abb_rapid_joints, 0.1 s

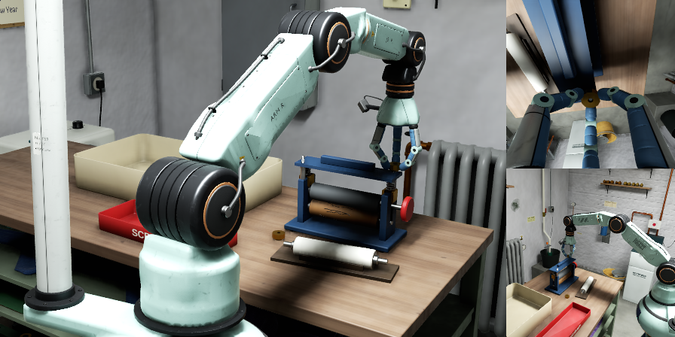R joints 13 49 52 1 76 35, 641 -149 184, 0 0 -100, 67 -75 0, 23, tips 0 -20 146, 17 11 146, -16 10 146. Torso joints 320. Base. Camera -835 -469 638, 87 39 -30, 41 -91 0
MoveAbsJ [13.2,48.7,51.6,1.0,75.9,34.8], vmax, fine, tool0;
g_MoveTo 23.3;
Set_thumb [0.0,-20.0,145.6];
Set_index [16.7,10.8,146.1];
Set_middle [-16.2,10.1,146.1];
Set_torso [319.5];
Set_base [0.0,0.0,0.0];

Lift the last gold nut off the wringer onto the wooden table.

MoveAbsJ [13.1,48.5,51.9,0.9,75.8,8.0], vmax, fine, tool0;
g_MoveTo 8.6;
Set_thumb [0.0,-9.1,140.5];
Set_index [2.2,-0.1,137.9];
Set_middle [0.2,1.9,137.1];
